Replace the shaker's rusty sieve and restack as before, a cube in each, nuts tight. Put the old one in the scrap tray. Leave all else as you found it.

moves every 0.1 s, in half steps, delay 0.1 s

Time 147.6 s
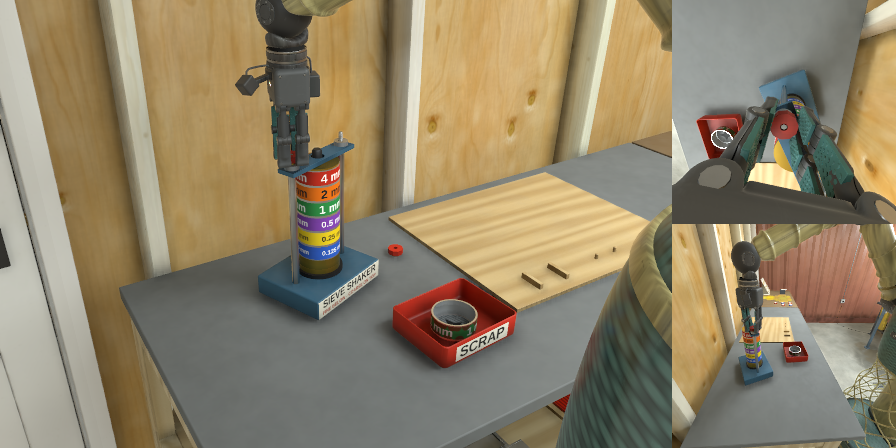C528 R481602504500600500474500597027e565498432

R501496497500446500500
R502498499502410499500e538510543
R501502502499394498500
R501502502499392498500
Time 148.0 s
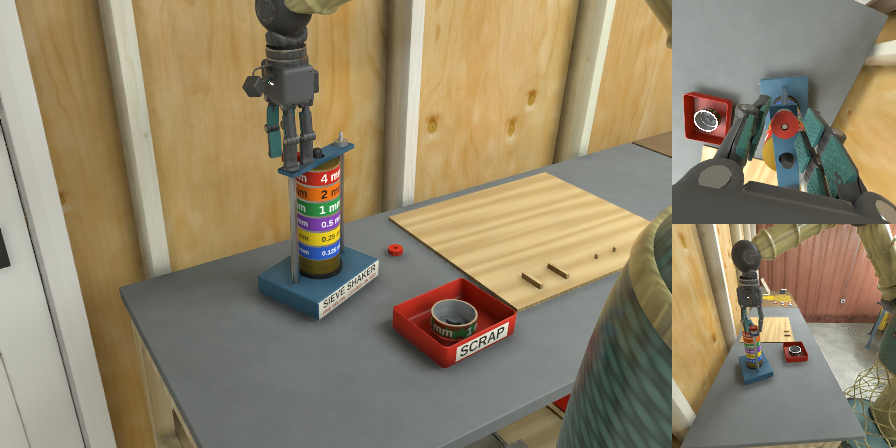C528 R481601503500600500440500580042e570498436

R500500500500392500500e541520548
R500500496498390501500
R502500499498390501500
R501502502500390500500e535530545
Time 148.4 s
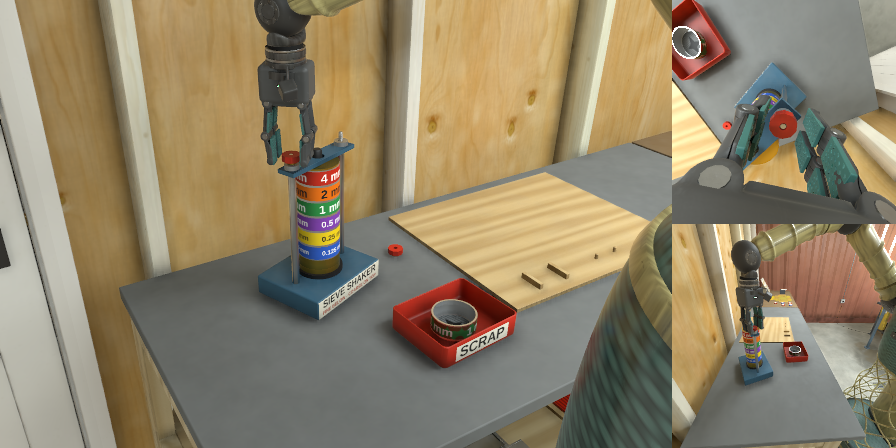C528 R481601503500600500400500509042e579503447

R498500501500392500500
R499500498499390498500
R499500498500392500500e528534540
R500502500500392500500
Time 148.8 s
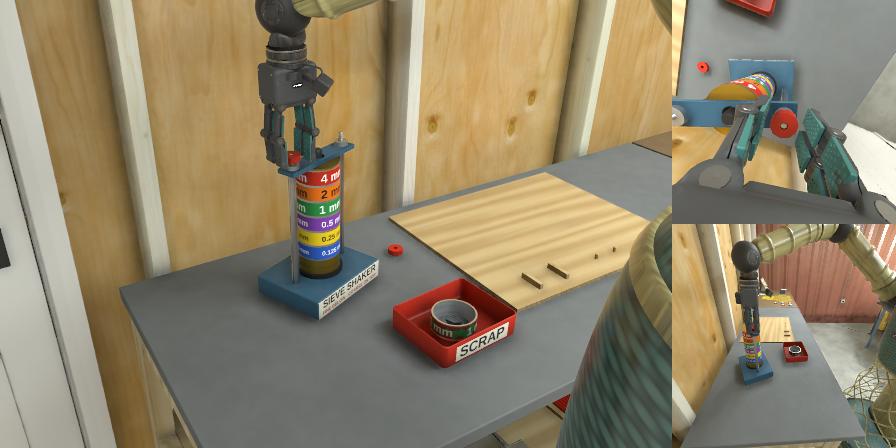C528 R481601503500600500426500433042e586509455

R501500502500390500500
R499500498499390498500e522536534
R499500498499392498500
R500502500498392501500
